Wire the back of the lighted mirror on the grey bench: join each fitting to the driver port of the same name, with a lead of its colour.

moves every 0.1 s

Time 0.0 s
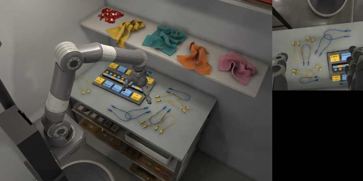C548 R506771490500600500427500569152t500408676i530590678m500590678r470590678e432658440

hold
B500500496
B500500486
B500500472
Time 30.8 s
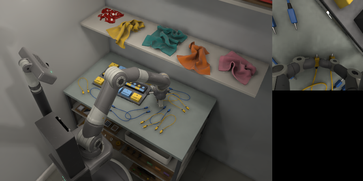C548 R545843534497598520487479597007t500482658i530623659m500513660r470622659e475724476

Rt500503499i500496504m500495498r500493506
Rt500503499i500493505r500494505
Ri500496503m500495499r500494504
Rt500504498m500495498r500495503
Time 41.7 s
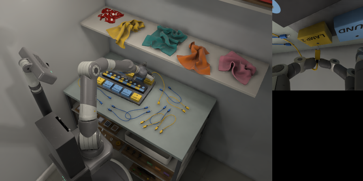C548 R534824585567564537452500588005t500484657i530608670m500512660r470617663e437727494

hold
R501500500
hold
hold
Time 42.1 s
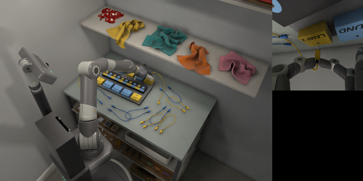C548 R535824585567564537452500588005t500484657i530608670m500512660r470617663e437727494

R500502500i500502498r500502498
R499505500t500507496m500489494
R499507500
R500507500i500503498r500502498
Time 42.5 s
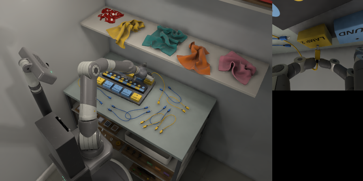C548 R534826585567564537452500588005t500484657i530604673m500512660r470615665e436728495

Ri500503498r500502498
R499501499r500502498
R495501497
R492502495
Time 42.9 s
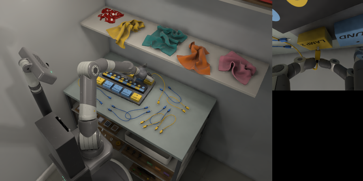C548 R534827585567564537452500588005t500484657i530604673m500512660r470611668e435728495

R490501494
R491502494
R494503497
R498504499
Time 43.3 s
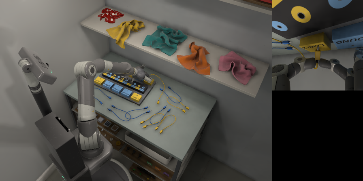C548 R530828583567564537452500588005t500484657i530604673m500512660r470610668e432728494

R500503500
Ri500503498r500503498
hold
Rr500502498
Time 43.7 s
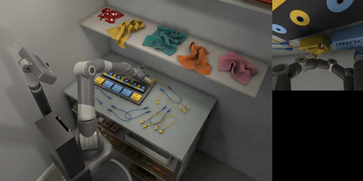C548 R530828583567564537452500588000t500488655i530604673m500507657r470612668e431728495

Rr500502498
Rr500502498
Rr500503498
Rr500503498
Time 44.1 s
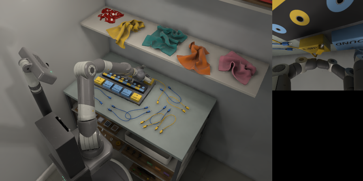C548 R530828583567564537452500588000t500488655i530604673m500507657r470609670e431728495

hold
Rr500502498
R500499500
Re503502495
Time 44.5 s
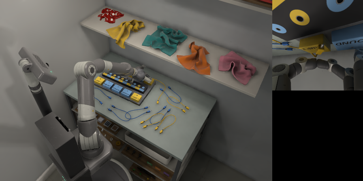C548 R530828583567564537452500588000t500488655i530604673m500507657r470608670e431728494

Rr500503498e505505491
Rr500503498e506506490
Rr500503498e506507489
Re506509489
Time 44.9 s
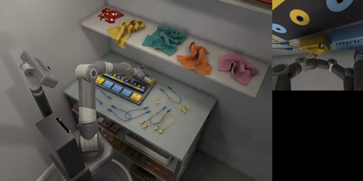C548 R530828583567564537452500588000t500488655i530604673m500507657r470607671e434731490

Re506510488
Re505509490
Re504509491
R500500500e503508493
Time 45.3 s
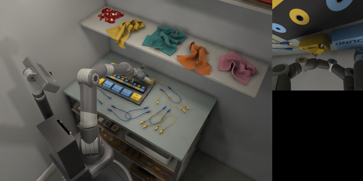C548 R530828583567564537452500588000t500488655i530604673m500507657r470607671e436735486

R500501500e502507495
Re501504497
hold
hold
